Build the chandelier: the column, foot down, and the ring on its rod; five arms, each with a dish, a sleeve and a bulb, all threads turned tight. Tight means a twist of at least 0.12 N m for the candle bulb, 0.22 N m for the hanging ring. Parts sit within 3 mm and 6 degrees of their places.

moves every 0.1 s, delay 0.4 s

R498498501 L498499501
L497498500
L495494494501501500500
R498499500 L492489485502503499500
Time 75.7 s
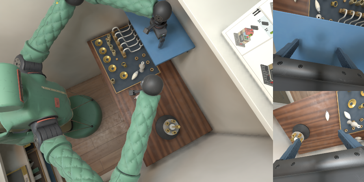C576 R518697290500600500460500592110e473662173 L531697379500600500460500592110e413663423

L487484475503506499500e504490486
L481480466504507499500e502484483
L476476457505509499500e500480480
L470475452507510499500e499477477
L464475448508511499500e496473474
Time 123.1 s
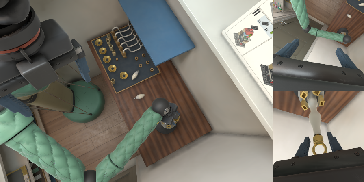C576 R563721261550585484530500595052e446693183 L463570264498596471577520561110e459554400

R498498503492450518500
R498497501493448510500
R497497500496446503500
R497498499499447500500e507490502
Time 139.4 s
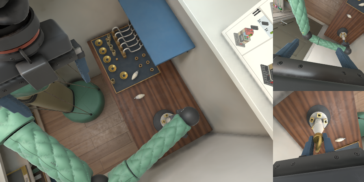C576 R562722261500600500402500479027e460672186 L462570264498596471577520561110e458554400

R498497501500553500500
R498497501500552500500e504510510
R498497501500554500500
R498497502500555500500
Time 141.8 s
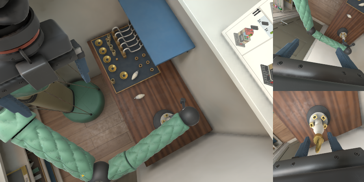C576 R562722261500600500598500521052e457692195 L463570264498596471577520561110e458555400

R499498500500445500500
R499499500500445500500
R499497501500444500500
R498498502500444500500e506487499
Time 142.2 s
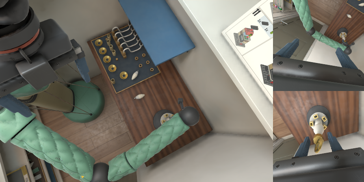C576 R562722261500600500578500562052e458689193 L462570264498596471577520561110e459554400

R498497501500444500500
R498497500500445500500
R499498502500446500500
R499498501500446500500
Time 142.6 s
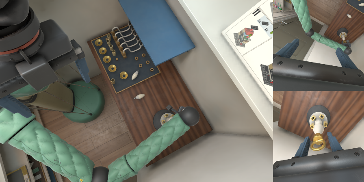C576 R562722261500600500504500600052e459683190 L463570264498596471577520561110e459554400

R499498501500447500500e506490502
R499498501500448500500
R498498501500447500500
R498498501500446500500
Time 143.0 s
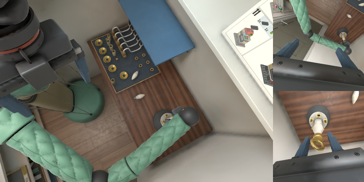C576 R562722261500600500429500570052e459679188 L462570264498596471577520561110e459554400

R499497501500458500500
R499498501500471500465
R498498501500484500500
hold
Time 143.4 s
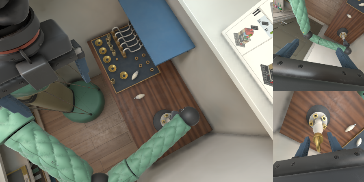C576 R562722261500600500400500499052e460674187 L462570264498596471577520561110e459554400

hold
hold
hold
hold
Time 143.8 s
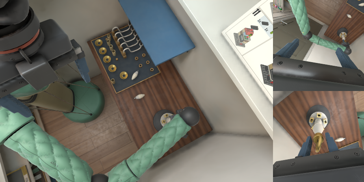C576 R562722261500600500402500479027e460673186 L463570264498596471577520561110e459554400

R499498501500516499500e505502506
R499498501500538499500
R499498501500550500500
R498498501500554500500
R498498501500553500500
R498498501500553500500e504510510
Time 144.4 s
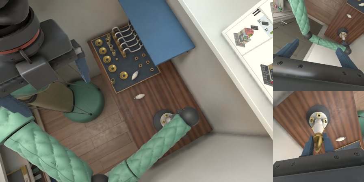C576 R562722261500600500400500496027e460674186 L462570264498596471577520561110e458554400

R498498502500555500500
R498498502500555500500
R498498502500557500500
R498498502500556500500e503512511
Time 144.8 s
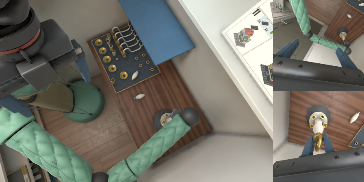C576 R563722261500600500428500570027e459678188 L463570264498596471577520561110e458554400

R498498502500556500500
R498498502500555500500
R498498502500556500500
R498498503500555500500e503514513
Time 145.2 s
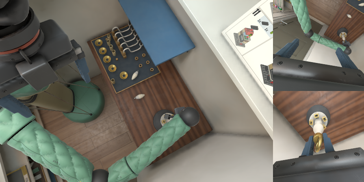C576 R563722261500600500516500599027e458683190 L463570264498596471577520561110e458554400

R498498503500549500500
R498498503500534500500
R498498503500519500525
R498498503500508500500
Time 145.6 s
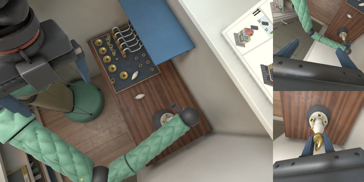C576 R563722261500600500585500553027e458689193 L462570264498596471577520561110e458554400

hold
hold
hold
R499498500
